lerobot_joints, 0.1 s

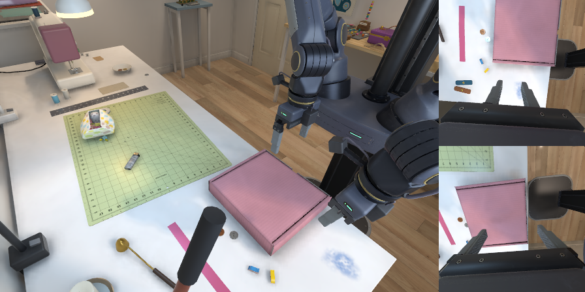R joints -15 43 18 107 139 -50 -29, 403 -20 198, 1 0 -100, -100 0 -1, 110. L joints 30 47 39 92 -40 56 -66, 512 189 192, 0 -26 -96, -100 0 0, 40. Torso joints 571. Base. Camera 883 275 621, -47 -60 -65, -80 60 2
{"right_j1.pos": -15.1, "right_j2.pos": 43.3, "right_j3.pos": 18.0, "right_j4.pos": 106.8, "right_j5.pos": 139.3, "right_j6.pos": -49.5, "right_j7.pos": -28.9, "right_grip.pos": 100, "left_j1.pos": 30.0, "left_j2.pos": 46.7, "left_j3.pos": 39.4, "left_j4.pos": 91.6, "left_j5.pos": -40.0, "left_j6.pos": 56.0, "left_j7.pos": -65.6, "left_grip.pos": 36, "t1.pos": 570.6, "forward.pos": 0.0, "left.pos": 0.0, "turn_left.pos": 0.0}

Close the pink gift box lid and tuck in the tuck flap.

{"right_j1.pos": -14.1, "right_j2.pos": 41.5, "right_j3.pos": 18.5, "right_j4.pos": 106.7, "right_j5.pos": 140.5, "right_j6.pos": -51.2, "right_j7.pos": -30.9, "right_grip.pos": 100, "left_j1.pos": 29.8, "left_j2.pos": 46.7, "left_j3.pos": 39.3, "left_j4.pos": 91.4, "left_j5.pos": -40.0, "left_j6.pos": 56.4, "left_j7.pos": -65.5, "left_grip.pos": 36, "t1.pos": 570.0, "forward.pos": 0.0, "left.pos": 0.1, "turn_left.pos": 0.0}
